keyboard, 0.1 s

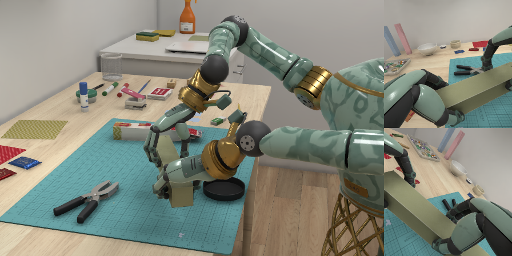R -39 403 875, 3 99 -14, -98 0 -19, 34, tips 13 15 104, 18 61 105, 3 62 105. L -17 412 773, -11 82 57, 98 0 19, 36, tips 13 -14 105, 18 -63 106, 3 -63 106. Camera 517, 1 36 93, 100 -2 0

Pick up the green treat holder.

R> x15 thumb -1 -1 0 L> x15 thumb 0 -3 0 index 0 1 0
